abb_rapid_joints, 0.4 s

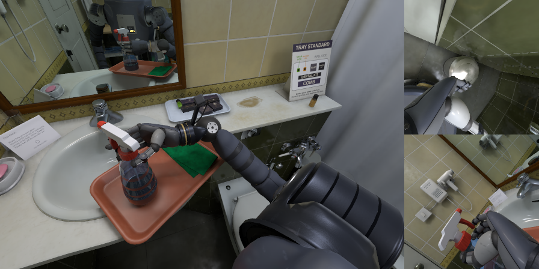R joints 5 33 2 127 105 -54 41, 412 -109 989, -25 97 1, 97 25 7, 45, tips 16 10 124, 21 84 126, 4 56 126, -12 65 122, -28 90 109. L joints -37 38 -26 92 74 8 89, 260 243 483, 69 -70 -20, -22 -46 86, 96, tips 15 12 123, 21 -106 124, 4 -106 125, -13 -107 122, -28 -104 102. Torso joints 567. Base. Head -44 43. Camera 110 -57 1284, 53 -51 -68, -69 -72 0
T_ROB_R: MoveAbsJ [5.3,33.2,2.4,126.7,104.8,-53.7,40.9], vmax, fine, tool0;
T_ROB_R: g_MoveTo 44.7;
T_ROB_R: Set_thumb [15.5,10.5,124.4];
T_ROB_R: Set_index [20.8,84.0,125.6];
T_ROB_R: Set_middle [3.9,56.4,125.6];
T_ROB_R: Set_ring [-12.2,65.0,121.8];
T_ROB_R: Set_little [-27.7,90.2,108.9];
T_ROB_L: MoveAbsJ [-37.2,38.4,-25.5,92.1,74.4,8.2,89.1], vmax, fine, tool0;
T_ROB_L: g_MoveTo 96.0;
T_ROB_L: Set_thumb [15.1,12.0,123.1];
T_ROB_L: Set_index [21.1,-105.7,124.2];
T_ROB_L: Set_middle [4.0,-106.2,125.3];
T_ROB_L: Set_ring [-12.5,-106.9,121.5];
T_ROB_L: Set_little [-28.1,-104.4,102.2];
Set_torso [566.8];
Set_base [0.0,0.0,0.0];
Set_head [-43.9,42.9];

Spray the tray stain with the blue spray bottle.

T_ROB_R: MoveAbsJ [5.8,33.5,2.4,126.9,104.7,-53.6,41.8], vmax, fine, tool0;
T_ROB_R: g_MoveTo 29.3;
T_ROB_R: Set_thumb [15.5,23.9,123.4];
T_ROB_R: Set_index [20.8,76.4,125.5];
T_ROB_R: Set_middle [4.1,48.8,123.5];
T_ROB_R: Set_ring [-12.2,63.0,120.8];
T_ROB_R: Set_little [-27.5,90.3,109.0];
Set_base [0.3,0.0,0.0];
Set_head [-43.7,42.8];
